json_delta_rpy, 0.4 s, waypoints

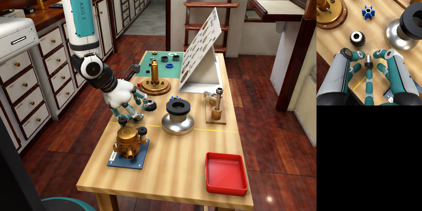R 438 259 51, 36 42 -84, 2 -90 -44, 44, tips 0 -30 147, 29 -9 147, 18 24 147, -18 24 147, -29 -9 147. Base. Camera 685 -391 529, -20 80 -56, 97 23 -2

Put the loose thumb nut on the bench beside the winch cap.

{"arm": {"position": {"x": -0.4, "y": 0.7, "z": -19.8}, "rotation": {"roll": 0.0, "pitch": 0.1, "yaw": 0.1}, "thumb": {"thumb_x": 0.0, "thumb_y": 0.1, "thumb_z": -0.6}, "index": {"index_x": 0.3, "index_y": -0.1, "index_z": 0.1}, "middle": {"middle_x": 0.2, "middle_y": 0.2, "middle_z": 0.1}, "ring": {"ring_x": -0.2, "ring_y": 0.3, "ring_z": 0.1}, "little": {"little_x": -0.2, "little_y": 0.0, "little_z": 0.2}}, "base": {"forward": -0.1, "left": 0.0, "turn_left": 0.0}}
